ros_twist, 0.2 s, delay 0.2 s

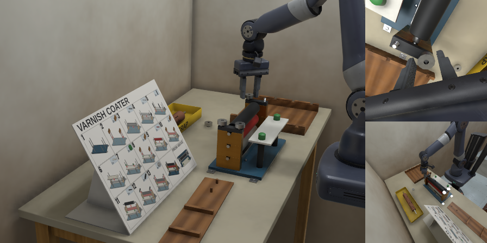R 459 -123 162, 1 0 -100, 71 70 1, 40. Base. Camera 14 1480 705, 37 -85 -37, -92 -40 2

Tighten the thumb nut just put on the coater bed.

twist: {linear: {x: -0.001, y: -0.001, z: -0.001}, angular: {x: -0.05, y: 0.02, z: 2.22}}
gripper: {position: 0.040}
cmd_vel: {linear: {x: 0.000, y: 0.000}, angular: {z: 0.00}}
